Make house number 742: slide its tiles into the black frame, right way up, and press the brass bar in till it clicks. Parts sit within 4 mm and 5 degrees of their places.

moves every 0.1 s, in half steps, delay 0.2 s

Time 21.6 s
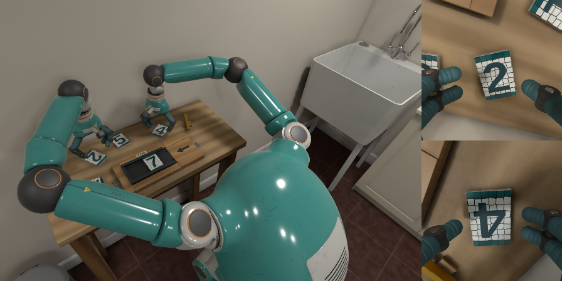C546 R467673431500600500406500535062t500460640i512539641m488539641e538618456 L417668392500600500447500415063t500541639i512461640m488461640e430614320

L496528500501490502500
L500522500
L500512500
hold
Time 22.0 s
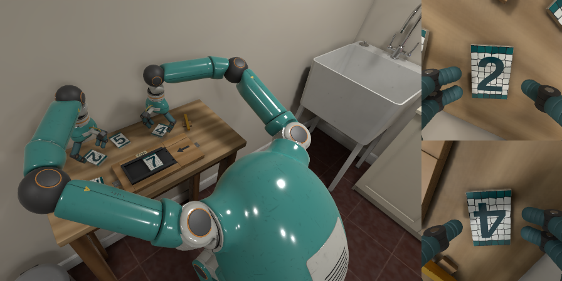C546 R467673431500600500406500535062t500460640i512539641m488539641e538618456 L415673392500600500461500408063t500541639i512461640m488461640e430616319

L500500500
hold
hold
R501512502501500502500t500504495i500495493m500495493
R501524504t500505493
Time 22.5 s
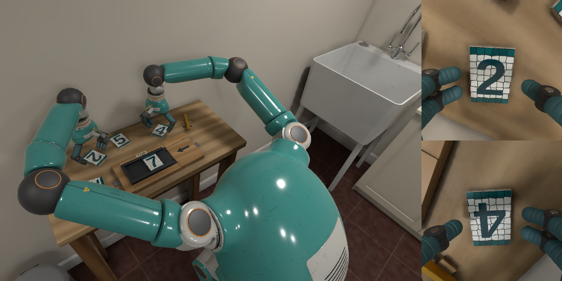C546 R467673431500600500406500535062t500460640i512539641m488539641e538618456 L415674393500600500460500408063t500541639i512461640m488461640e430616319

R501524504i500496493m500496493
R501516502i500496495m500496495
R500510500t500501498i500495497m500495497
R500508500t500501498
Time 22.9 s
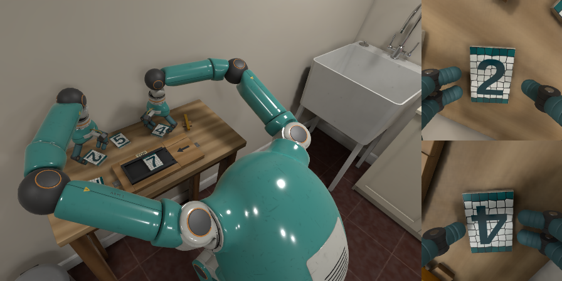C546 R467677432499600500406499535051t500465633i512533632m488533632e538620457 L415674393500600500460500408063t500541639i512461640m488461640e430616319

R500506500t500502497i500495499m500495499
R500504500t500503498i500495500m500495500
Rt500499501i500499500m500499500
Rt500503501i500498499m500498499
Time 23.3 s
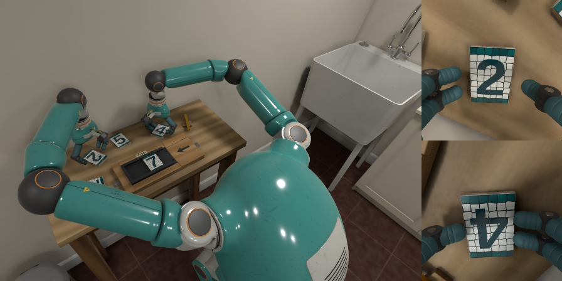C546 R467679432499600500406499535045t500466630i512528631m488528631e538621457 L415674393500600500460500408063t500541639i512461640m488461640e430616319

hold
Rt500505499i500497499m500497499
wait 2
R501492502
R500480500t500503499e504484494
R503462497500496500500 Le503492503
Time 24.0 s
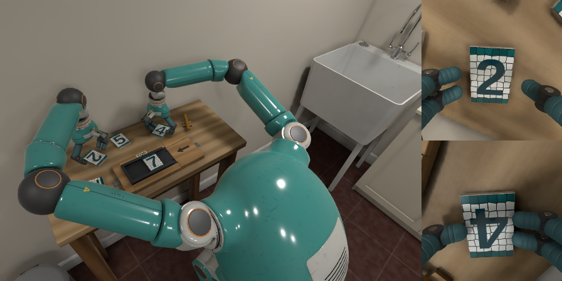C546 R467678432500600500406499535043t500468631i512527630m488527630e538620457 L415674393500600500460500408063t500541639i512461640m488461640e430616319

R511448489500488500500
R525454477500474500500t500504498i500497499m500497499
R539472463500460500500t500505498i500496499m500496499
R556486446500442500500
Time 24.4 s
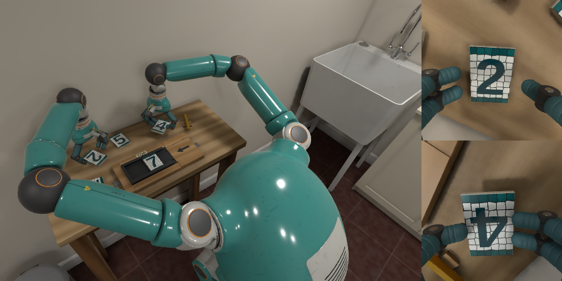C546 R470669429499600500403499525043t500467631i512527630m488527630e540615456 L415674392500600500460500408063t500541639i512461640m488461640e430615319

R569494434500428500500t500506498i500495499m500495499e529488514
R573500430500422500500
R570502433499426498500t500507497i500494498m500494498
R558506445499438498500
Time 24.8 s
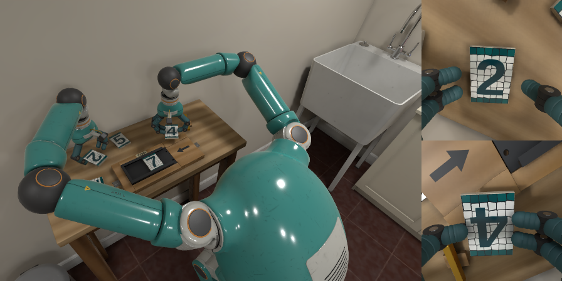C546 R484667416498600500403498474042t500467631i512527631m488527631e546613459 L415674393500600500460500408063t500541639i512461640m488461640e430615319

R542510460499454498500t500509497i500493498m500493498
R525514475499474498500
R511516489499488498500
R503512497
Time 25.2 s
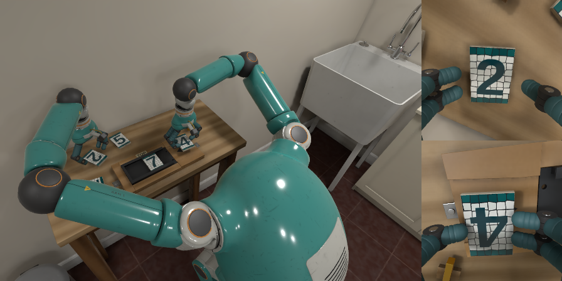C546 R494669407499600500419499442042t500467631i512527631m488527631e547615460 L415674393500600500460500408063t500541639i512461640m488461640e430615319

R501508497
R500504500500500500500
R500500500
hold
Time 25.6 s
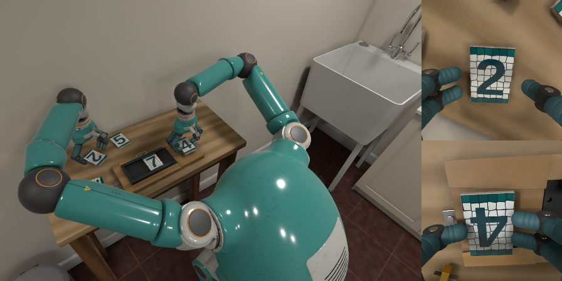C546 R494671406499600500420499440042t500467631i512527631m488527631e546616461 L415674393500600500460500408063t500541639i512461640m488461640e430615319

hold
R498502501
R496506501
R496512501
R496514500
R495510498
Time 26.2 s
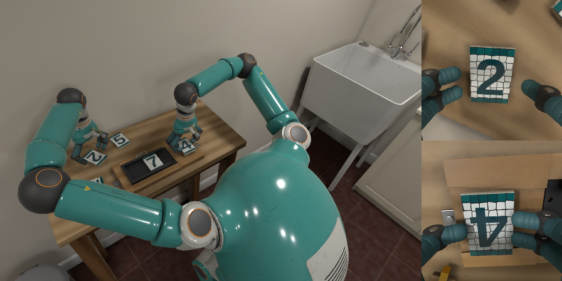C546 R494672406499600500420499440042t500467631i512527631m488527631e546616461 L415674393500600500460500408063t500541639i512461640m488461640e430615319

R491506493e493496494
R479502485e480494482
R466500475e466498473
R460500469e459500467
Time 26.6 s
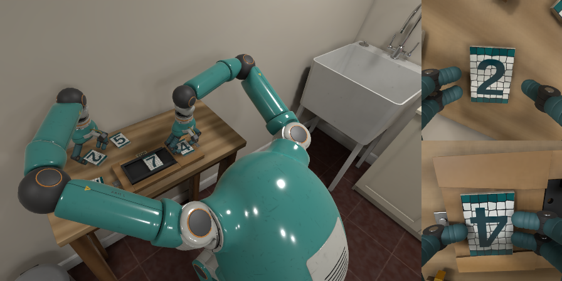C546 R492674405499600500420500440042t500467631i512527631m488527631e543616459 L415674393500600500460500408063t500541639i512461640m488461640e430615319

R458500469e462500468
R468500478e473500476
R481500486
R491500493
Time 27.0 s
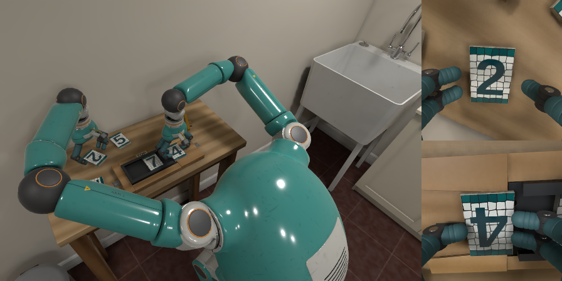C546 R483674398500600500420500440042t500467631i512527631m488527631e536616452 L415674393500600500460500408063t500541639i512461640m488461640e430615319

hold
hold
hold
Rt500505498i500496499m500496499 L501512502t500496495i500505493m500505493
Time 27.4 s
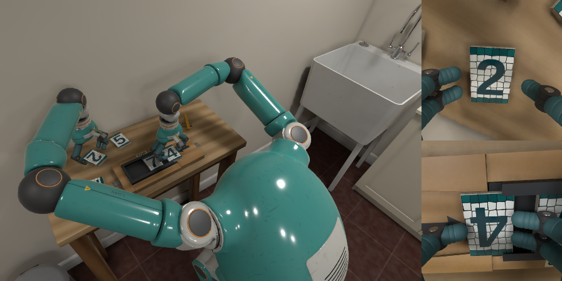C546 R482674397499600500420500440042t500467631i512527631m488527631e535616451 L415674393500600500460500408063t500541639i512461640m488461640e430615319

R503500501497500503500t500499500i500499500m500499500 L500524504500502500500t500495493
R503496501492500512500t500499502i500502500m500502500 L500524504i500505493m500504493
R501492502488500518500t500497505i500503500m500503500 L501516502t500498497i500504496m500504496
R497492497487500516500t500496506i500506501m500506501 L503510501t500499498i500505497m500505497
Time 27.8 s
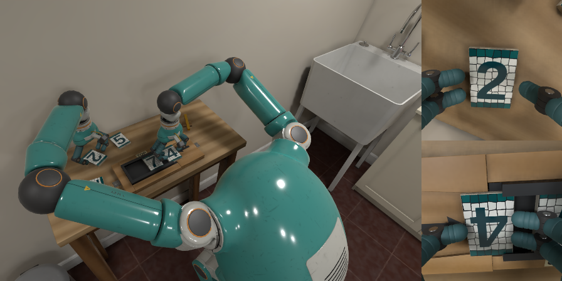C546 R482673397494600496420492440044t500467632i512528631m488528631e537617454 L415678393500600500460500409052t500535633i512467633m488467633e429616320

R487494490490500513500i500507504m500507504 L500508500t500498498
R470498478t500498502 L499508498t500498498i500504500m500504500
R457500468 Lt500497499i500505500m500505500
R452500465t500500499 L500502500t500501502i500501500m500505500
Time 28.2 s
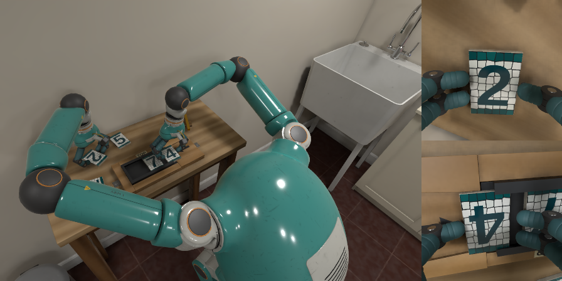C546 R478672395486599490421483441055t500463637i512534634m488534634e538618456 L415680393500600500460500409046t500534630i512471631m488471631e429617320

R454500466t500501498e463498461 Lt500498501i500502499m500502499
R466500475t500502496e476496471 Lt500496500
R479500485e487498484 Lt500495498i500503499m500502499
R491496495t500501500
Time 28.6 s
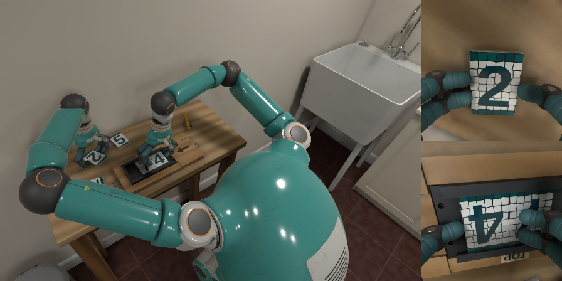C546 R469672388487599490421483441055t500463634i512535635m488535635e530618447 L415680393499600500460500409044t500533631i512473630m488473630e429617320

R503486503500500500500t500499502 L500502500
R512468508504500494500t500500502 L500492500
R519454514509500490500t500501499 L500480500
R533454524510500487500 L504460500502504499500
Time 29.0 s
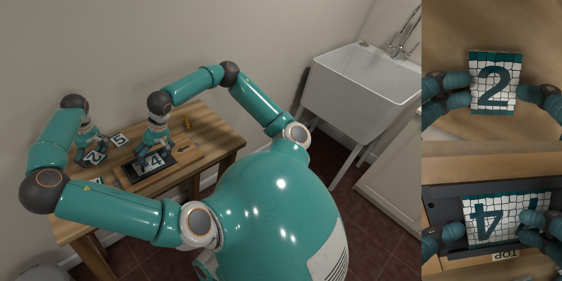C546 R469669388488599492421486441055t500463635i512535635m488535635e530616446 L415679393500600500460500409043t500533630i512473630m488473631e429617320

R550464538511500485500 L509446501502512499500
R571480556508500488500e546480535 L519452503500526500500t500495498i500504499m500504499
R588494566505500491500e571488560 L531470507498542501500
R598500573e586498569 L547486509498560501500t500494498i500505499
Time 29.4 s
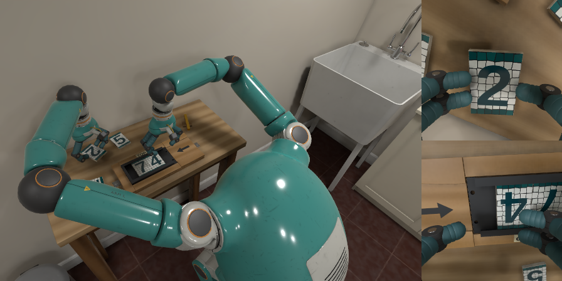C546 R480661396497600499420497440053t500465634i512535635m488535635e536611449 L417670393500600501450501413043t500533630i512473630m488473631e430614320

R601500576e597506571 L556494510500572500500m500505498
R603500575t500499500e605510564 L560498511500580500500t500493497i500506498m500506498
R602502574e613514557 L563500512501582502500
R600502574e618518548 L562502510501582502500
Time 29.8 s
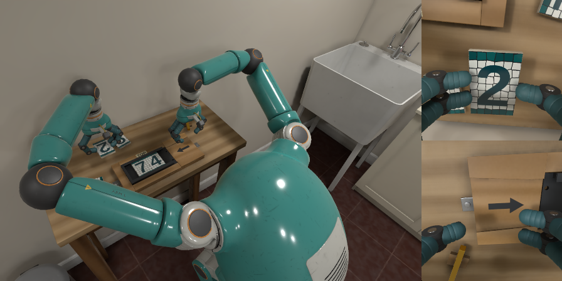C546 R502661413499600500420499440054t500464634i512535635m488535635e557612465 L428668396500600500413500450043t500532630i512473631m488473631e431613321

R600500574e626518536 L560500511500582500500t500491497i500507498m500507498
R601500576 L563500512500584500500
R600500572 L563500512500584500500
R591500567 L561500513498584501500e505494524
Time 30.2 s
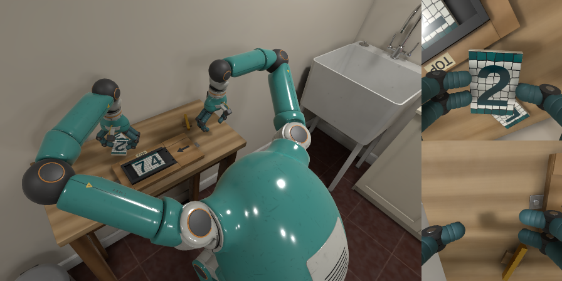C546 R528661432498600500420499440054t500464634i512535635m488535635e586617473 L444668399500600501402499519043t500532630i512473631m488473631e431613324

R579500559 L560500511498582501500e508492525
R558500544 L562498510500582500500e506496526
R539500528501500497500 L562500510500582500500e505500528
R519500514 L561500513500584500500e506498532
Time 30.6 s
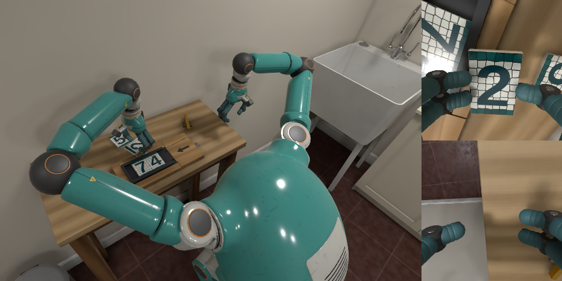C546 R542661443499600500420499440054t500464634i512535635m488535635e610622472 L456668401500600500427500568043t500532630i512473631m488473631e432612330

R507500506 L561500513500584500500
R501500502 L563500512500582500500
L562502510500582500500
L560500511500582500500
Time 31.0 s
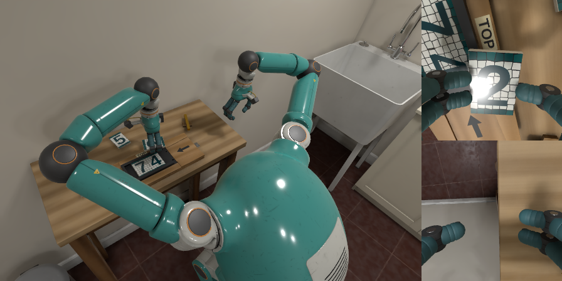C546 R545661445499600500420500440054t500464634i512535635m488535635e613623471 L470668403500600500483500598043t500532630i512473631m488473631e434612338

L562500510500584500500e514502542
L563500512500582500500e517500543
L558498511500580500500e517502543
L551502510500570500500e515506539
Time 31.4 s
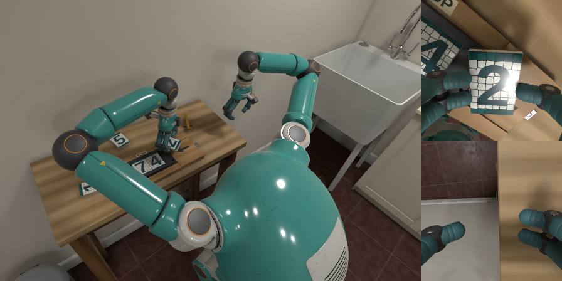C546 R545661445500600500420500440054t500464634i512535635m488535635e613623471 L483668406500600500544500590043t500532630i512473631m488473631e437613347

L542506507502556499500e512508532
L527512504502536499500
L516518502500522500500
L507518502
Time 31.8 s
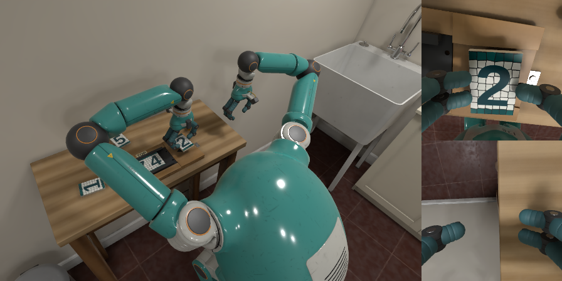C546 R545661445500600500420500440054t500464634i512535635m488535635e613622471 L493670407500600501579500562043t500532630i512473631m488473631e440614354

L501512502
L500506500
hold
hold
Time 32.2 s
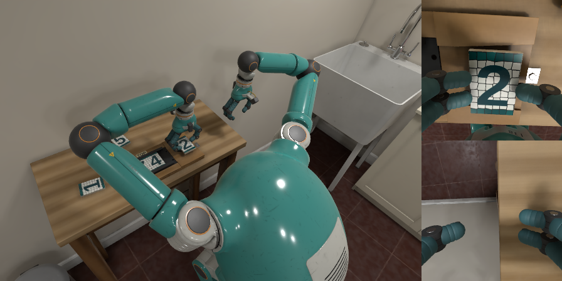C546 R545661445500600500420500440054t500464634i512535635m488535635e613623471 L494672408500600500580500560043t500532630i512473631m488473631e440616356

hold
L497504499497500499500
L499508496
L499512496497500499500
L499516496
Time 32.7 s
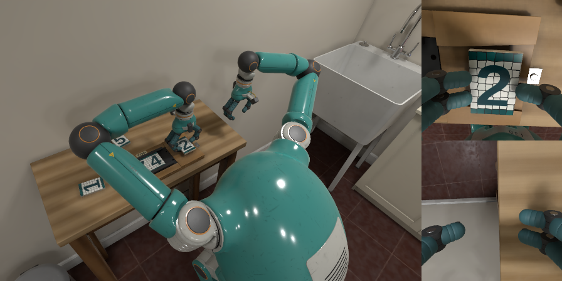C546 R545661445500600500420500440054t500464634i512535635m488535635e613623471 L493673407500600499580500560043t500532630i512473631m488473631e440616356

L496514495498500501500
L491506493
L479504485
L464504475
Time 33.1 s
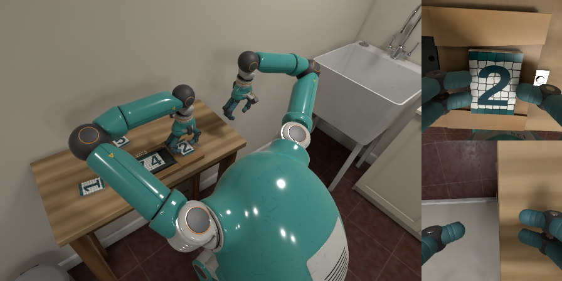C546 R545661445499600500420500440054t500464634i512535635m488535635e613623471 L493675406500600498580501560043t500533630i512473630m488473631e439618355

L458504469
L455504468
L466504475e485500461
L478504483
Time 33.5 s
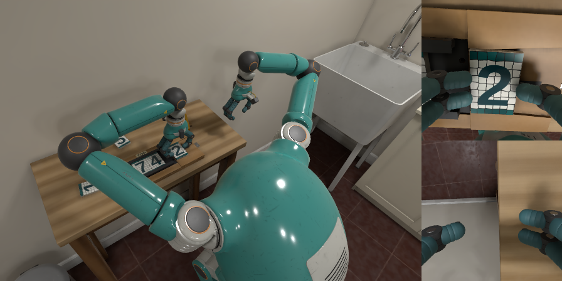C546 R545661445499600500420500440054t500464634i512535635m488535635e613623471 L485675400500600498580501560043t500533630i512473630m488473631e434619347

L488504492
L494504496
hold
hold
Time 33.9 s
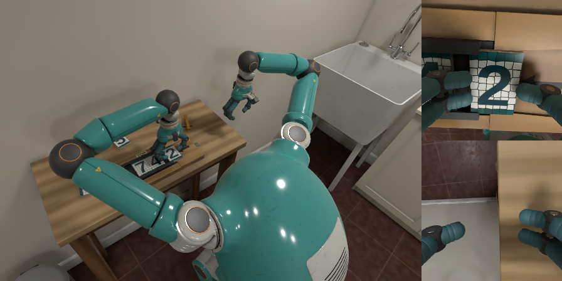C546 R545661445499600500420500440054t500464634i512535635m488535635e613623471 L482675398500600498580501560043t500533630i512473630m488473631e433619343

L500500500500500500500
hold
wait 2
L500502500498500501500t500492497i500506498m500506498
L499502498497500503500t500497499i500502499m500503499
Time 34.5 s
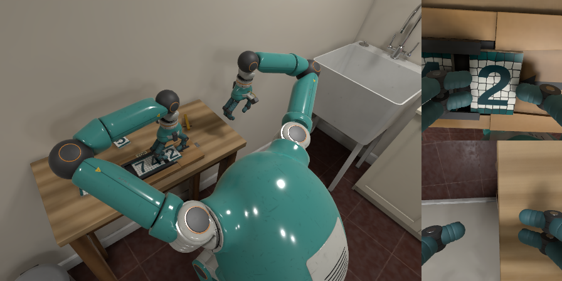C546 R545661445500600500420500440054t500464634i512535635m488535635e613623471 L482675398500600498580501560043t500533630i512473631m488473631e433619343

L500498500492500512500t500501501i500499500m500499500
L500494500488500520500t500501502i500498500m500498500
L497494499490500519500t500503505i500496500m500496500
L491496493494500513500t500504506i500495500m500495500
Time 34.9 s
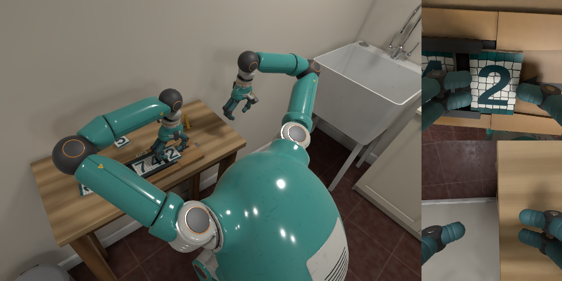C546 R545661445500600500420500440054t500464634i512535635m488535635e613623471 L482674398490599492580512559045t500534632i512472631m488472631e435617348

L479498485496500506500
L470498479i500498500m500498500
L466502475t500500501
L466504475t500499499
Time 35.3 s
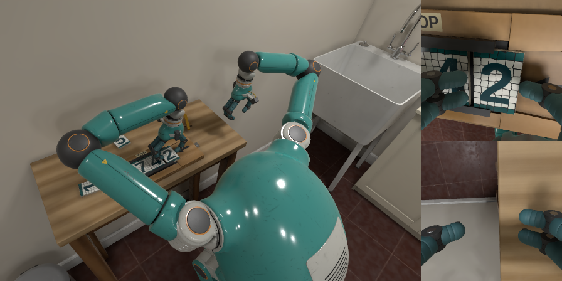C546 R545661445499600500420500440054t500464634i512535635m488535635e613623471 L478673395487599490579517559053t500538636i512468631m488468631e435616346

L475504480t500497497
L485502489t500499497
hold
L497500497t500498498
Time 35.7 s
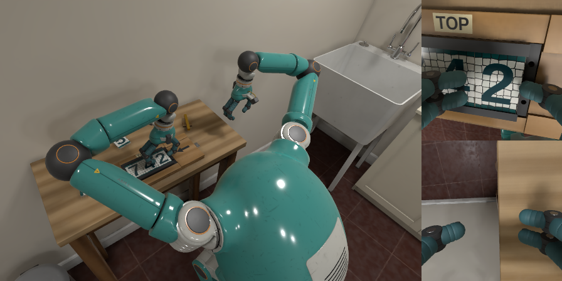C546 R545661445500600500420500440054t500464634i512535635m488535635e613623471 L473674391487599490579517559054t500539634i512468631m488468631e432617340

Lt500498499
hold
Lt500495499i500504500m500504500
L501498502t500494498i500508500m500507500
L503492503502500499500t500491497i500502499m500501499
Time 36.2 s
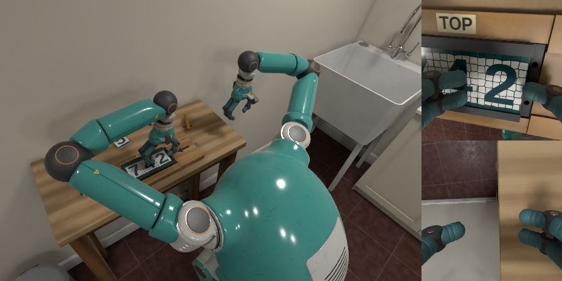C546 R545661445500600500420500440054t500464634i512535635m488535635e613623471 L472674391487599490579517559055t500540634i512469631m488469631e432617340

L506482509504502494500t500491497i500500499m500500499e504488494
L509474518508504488500
L517474538509508486500t500495497i500502500m500502499
L522478560511514485500t500496498
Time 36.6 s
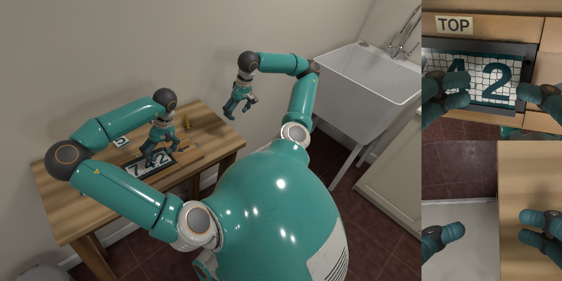C546 R545661445500600500420500440054t500464634i512535635m488535635e613623471 L474670393491599493580512558043t500531630i512472630m488471630e433616339

L531488584508520488500t500494500i500504501m500504501
L538496601505524491500i500504501m500504501
L542500612502526495500i500504501m500504501e548508599
L544500616502526499500t500498500i500503500m500504500e560502597
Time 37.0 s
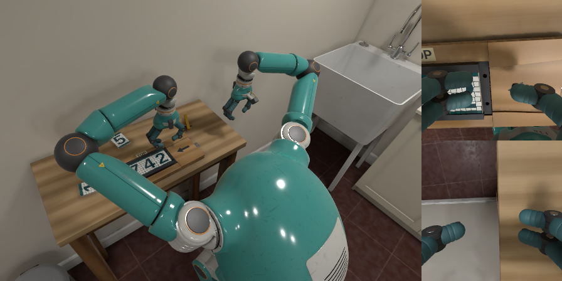C546 R545661445500600500420500440054t500464634i512535635m488535635e613623471 L481667411500600499588501547033t500525629i512475631m488475630e437617352

L542500610503526501500t500501499m500501499
L538502601503524501500t500497498i500504498m500504499
L530510581502518499500t500501500i500501500m500501500
L521516558502514499500t500497499i500503499m500503499
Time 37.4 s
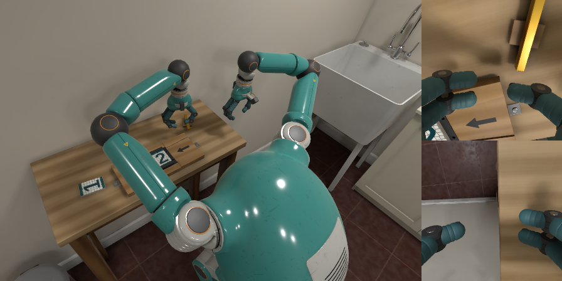C546 R545661445500600500420500440054t500464634i512535635m488535635e613623471 L490667435500600499596500529029t500524629i512479630m488478630e451619372

L511522532t500501501i500499501m500499501
L503526514501502502500t500499501
L500520504t500500501m500499501
L501510502
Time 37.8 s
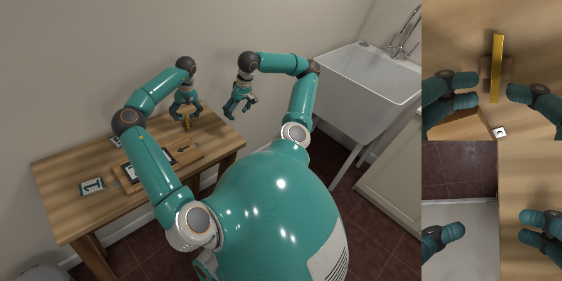C546 R545661445500600500420500440054t500464634i512535635m488535635e613623471 L493673444500600499597501522027t500523629i512479631m488479631e457622379

hold
hold
hold
L501506504502500499500t500494500i500505500m500505500
L503514507
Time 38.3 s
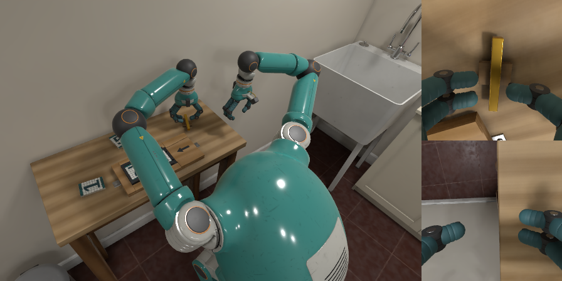C546 R545661445500600500420500440054t500464634i512535635m488535635e613623471 L493673444500600500597501522027t500523630i512479631m488479631e457623379

L502516506i500505500m500505500
L501510502t500497500i500505500m500505500
L500504500t500498500i500505500m500505500
Lt500497500i500505500m500505500
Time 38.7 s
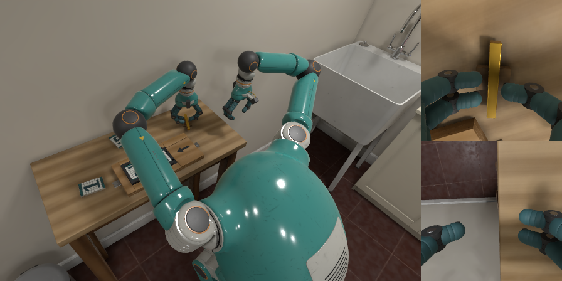C546 R545661445500600500420500440054t500464634i512535635m488535635e613623471 L493676445500600500597500522015t500517630i512484631m488484631e457625380

Lt500497500i500505500m500505500
Lt500496500i500505500m500505500
L500500500t500496500i500505500m500505500
Lt500500499i500501499m500501499
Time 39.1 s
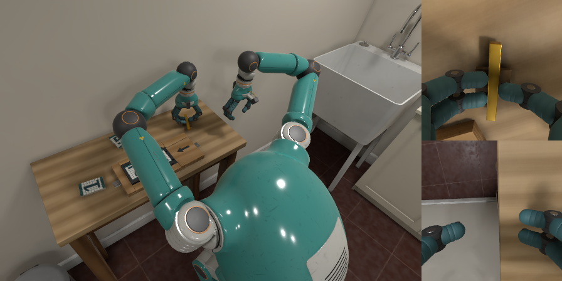C546 R545661445500600500420500440054t500464634i512535635m488535635e613623471 L493676445500600500597500522007t500514630i512490631m488489631e457625380

Lt500497497i500503498m500502498
hold
Lt500496498m500503498
L500500500m500503499
L500492500
L499480498i500503498
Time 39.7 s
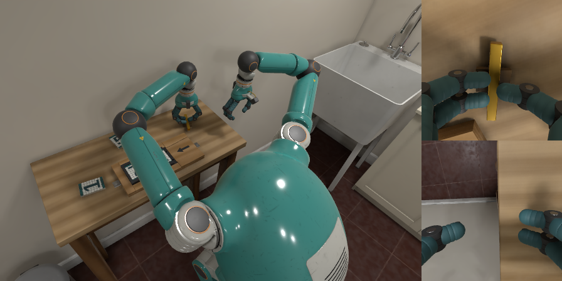C546 R545661445500600500420500440054t500464634i512535635m488535635e613623471 L493676445500600500597500522006t500513629i512491631m488491630e457625380

L500464494
L498454484500496500500t500495498i500504498m500504498
L491460461500490500500
L484472438500484500500t500494497i500505498m500505498
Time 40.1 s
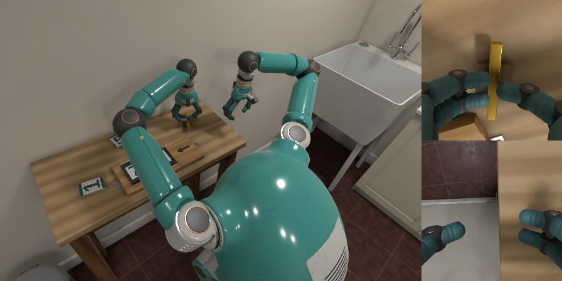C546 R545661445500600500420500440054t500464634i512535635m488535635e613623471 L493671444500600500597500523005t500513630i512491631m488491631e457621378

L477486410500476500500e443478432
L476496389500470500500t500493495i500506497m500506497e436478415
L474500381499470498500e437484407
L473500384497470499500t500492495i500507496m500507496
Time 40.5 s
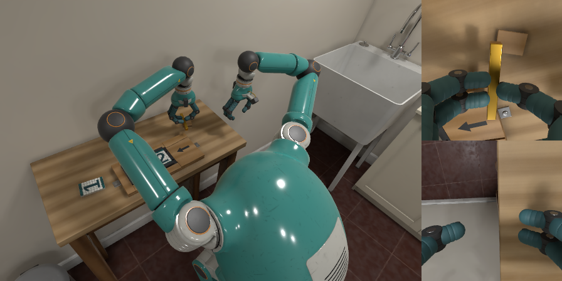C546 R545661445500600500420500440054t500464634i512535635m488535635e613623471 L489666428499600501593500537005t500513630i512491631m488491631e445617364

L476502400497474499500
L482508421497480499500
L488516449498486501500
L493520472498492501500
